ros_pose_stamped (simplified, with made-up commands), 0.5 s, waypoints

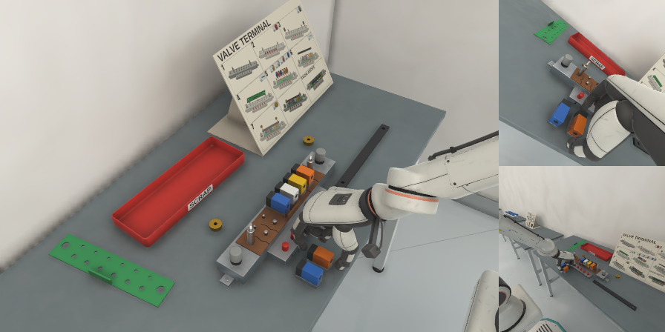R 493 36 858, 0 0 -100, 100 -7 0, 42, tips 22 23 176, 22 110 178, 9 62 104, -14 57 92, -30 55 81. Base. Camera 310 626 1695, 37 -62 -69, -86 -51 -1
pose: {position: {x: 0.4927, y: 0.0358, z: 0.8576}, orientation: {x: -0.731, y: -0.682, z: 0.000, w: 0.000}}
gripper: {position: 0.0421}
thumb: {thumb_x: 0.0217, thumb_y: 0.0229, thumb_z: 0.1762}
index: {index_x: 0.0217, index_y: 0.1104, index_z: 0.1779}
middle: {middle_x: 0.0092, middle_y: 0.0621, middle_z: 0.1039}
ring: {ring_x: -0.0138, ring_y: 0.0574, ring_z: 0.0917}
little: {little_x: -0.0300, little_y: 0.0545, little_z: 0.0811}
base: {forward: 0.0000, left: 0.0000, turn_left: 0.000}

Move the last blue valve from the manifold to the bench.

pose: {position: {x: 0.4983, y: 0.0348, z: 0.9099}, orientation: {x: -0.731, y: -0.682, z: 0.000, w: 0.000}}
gripper: {position: 0.0424}
thumb: {thumb_x: 0.0216, thumb_y: 0.0227, thumb_z: 0.1762}
index: {index_x: 0.0216, index_y: 0.1106, index_z: 0.1779}
middle: {middle_x: 0.0093, middle_y: 0.0615, middle_z: 0.1051}
ring: {ring_x: -0.0146, ring_y: 0.0575, ring_z: 0.0938}
little: {little_x: -0.0300, little_y: 0.0557, little_z: 0.0846}
